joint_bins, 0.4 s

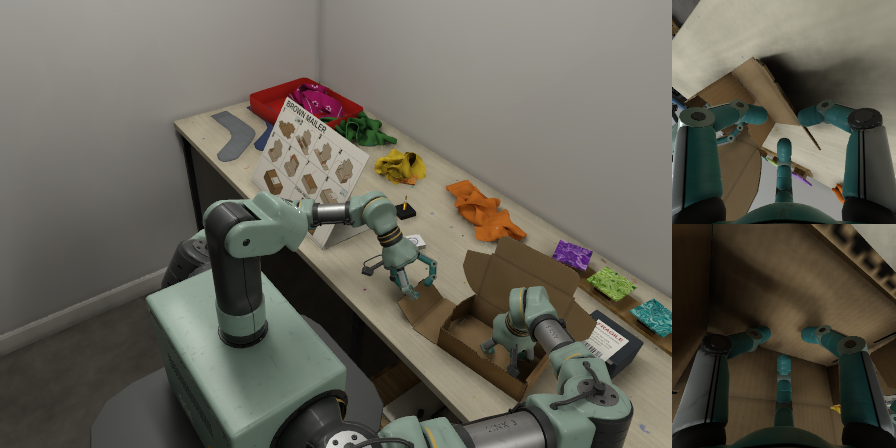R joints 89 26 -104 83 -116 66 123, 629 -91 22, 27 21 -94, -19 97 16, 39, tips 0 -26 147, 23 18 147, -23 13 146. L joints 58 42 -57 95 -118 81 119, 567 135 49, 18 -58 -79, -12 79 -61, 39, tips 0 25 131, 25 -14 132, -25 -14 132. Torso joints 331. Base. Camera -149 -433 984, 48 61 -63, 80 -60 3

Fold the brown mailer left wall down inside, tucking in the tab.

128 128 128 129 127 128 129 72 128 130 126 124 121 126 128 128 128 141 120 120 129 118 140 139 69 128 129 129 128 128 128 128 128 128 128 128 128 128
